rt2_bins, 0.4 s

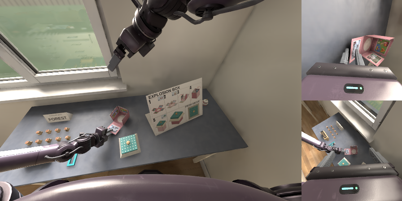R 457 95 529, 28 62 -73, 91 -41 0, 110. L 411 281 22, 62 -27 -73, 68 -29 68, 19. Base. Head 0 50. Camera 130 2 696, 64 0 -77, 0 -100 0

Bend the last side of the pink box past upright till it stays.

0 129 128 128 128 128 128 0 129 128 128 128 127 128 232 128 128 128 128 128
